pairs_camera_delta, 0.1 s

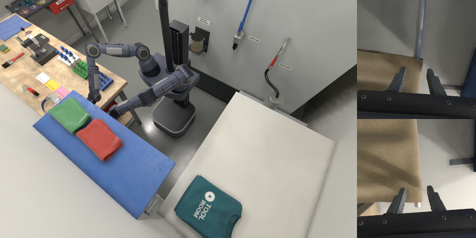R -707 21 1112, -42 83 -37, -3 -42 -91, 43. L -562 111 1064, -57 75 -33, -3 -42 -91, 42. Base. Camera 2055, -3 -42 -91

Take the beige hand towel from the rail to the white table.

R: position x=-12 y=+12 z=-6 rotation rx=+0.0 ry=+0.0 rz=+0.1 | L: position x=-12 y=+13 z=-5 rotation rx=+0.1 ry=+0.1 rz=+0.1 | base forward=+0 left=+0 turn_left=+0.0
